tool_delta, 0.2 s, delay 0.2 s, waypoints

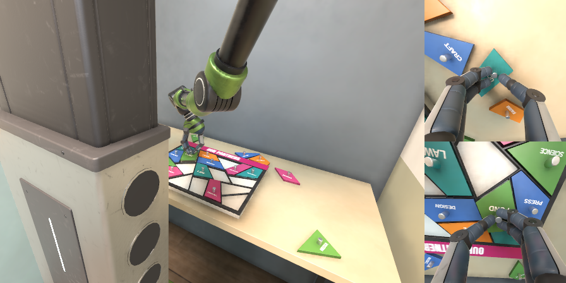R -54 410 829, -3 100 -1, -96 -3 26, 1, tips 0 -8 145, 12 11 147, -12 9 147. L -329 428 945, 0 100 0, -73 0 68, 11, tips 0 14 146, 12 -14 147, -12 -14 147. Base. Camera 1267, 3 40 92, 100 -8 0

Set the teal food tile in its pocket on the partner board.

R501499508500500499499t500503499i500497499m500498499 L500500511500500501490t500494500i500506500m500505500 B500500500
